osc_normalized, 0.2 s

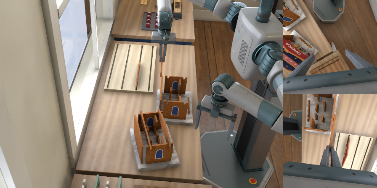R 496 -165 215, 0 0 -100, 97 -23 0, 7. L 400 446 257, 0 0 -100, -81 58 0, 128. Base. Camera 878 1407 1343, -13 -75 -65, -99 15 3

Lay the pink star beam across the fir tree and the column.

[-0.003, 0.331, 0.000, 0.000, 0.000, 0.000, 0.99, 0.000, 0.002, -0.001, 0.000, 0.000, 0.000, -1.00, 0.000, 0.000, 0.000]
